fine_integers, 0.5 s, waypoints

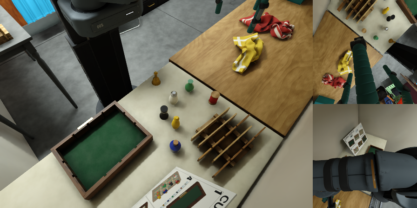R 504 310 334, 0 0 -100, 0 -100 0, 128. Base. Camera 780 -206 672, -45 30 -84, 59 80 -3
50428,30986,33403,31412,2,2,12797,0,0,0

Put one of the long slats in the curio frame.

54460,27998,29608,31025,4795,17,8426,-8,-15,6
